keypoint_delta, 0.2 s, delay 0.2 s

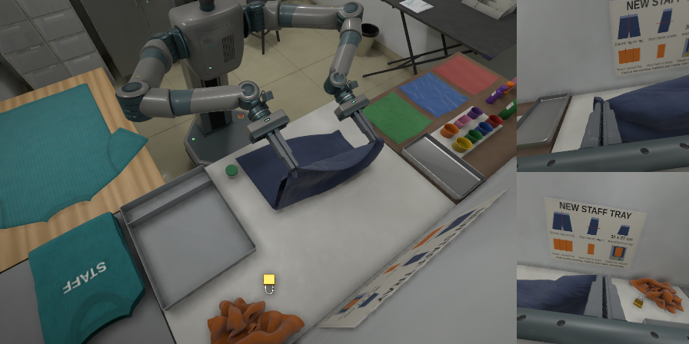R 107 635 412, 52 31 -79, -83 0 -55, 3. L 437 744 606, 52 31 -80, -84 0 -55, 3. Base. Camera 1715, 1 85 52, 100 -1 0

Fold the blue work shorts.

R491518516495509501502509506 L498498503504514508496514503 B500500500
